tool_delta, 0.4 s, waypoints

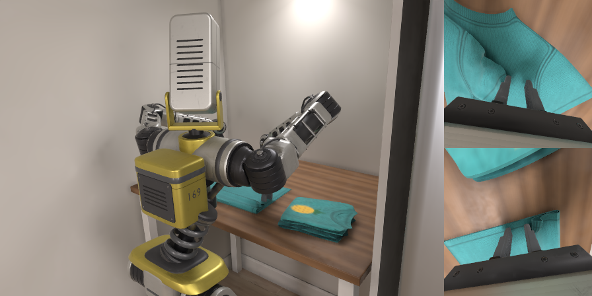R 131 597 1209, -9 99 -10, -65 -14 -75, 26. L -56 595 1476, -6 99 -8, 65 10 75, 29. Base. Camera 1424, -2 31 95, 100 6 0

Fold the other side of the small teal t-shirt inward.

R501404446516500500500 L496605451488500500503
